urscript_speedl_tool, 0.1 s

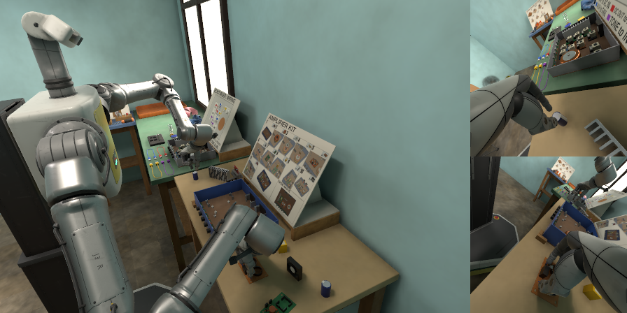R -25 658 581, 0 100 0, -39 0 92, 23, tips 14 23 135, 16 77 136, 7 47 80, -11 43 71. L -254 615 1159, 0 100 0, 80 0 -60, 6, tips 16 -35 135, 17 -67 135, 7 -47 80, -11 -43 71. Base. Camera 684, -4 44 90, 100 8 0

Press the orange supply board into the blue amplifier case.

speedl(in_tool([0.002, -0.002, 0.005, 0.00, 0.00, 0.00]), a=5) # right
rq_move(215) # right
set_thumb([0.002, 0.013, 0.001]) # right
set_index([0.000, -0.014, 0.000]) # right
set_middle([0.000, 0.000, 0.000]) # right
set_ring([0.000, 0.000, 0.000]) # right
speedl(in_tool([0.000, 0.000, 0.000, 0.00, 0.00, 0.00]), a=5) # left
rq_move(240) # left
set_thumb([0.000, 0.000, 0.000]) # left
set_index([0.000, 0.000, 0.000]) # left
set_middle([0.000, 0.000, 0.000]) # left
set_ring([0.000, 0.000, 0.000]) # left
set_base([0.000, 0.000, 0.00])
